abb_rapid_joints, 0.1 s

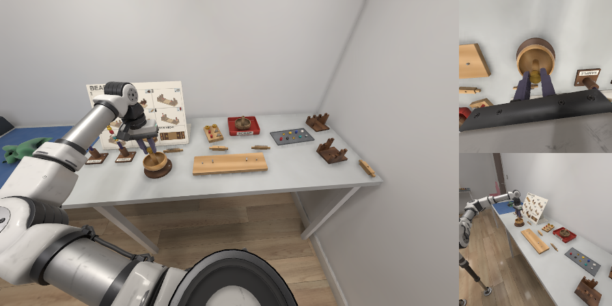R joints -82 98 79 87 82 101 157, 681 339 109, 0 -1 -100, -28 96 -1, 20. Torso joints 542. Camera 252 4 518, 72 4 -69, 5 -100 0
MoveAbsJ [-81.5,98.1,79.4,86.6,82.0,100.8,157.3], vmax, fine, tool0;
g_MoveTo 20.3;
Set_torso [541.6];

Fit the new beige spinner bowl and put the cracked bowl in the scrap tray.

MoveAbsJ [-81.6,98.2,79.5,86.4,81.9,100.7,155.2], vmax, fine, tool0;
g_MoveTo 31.3;
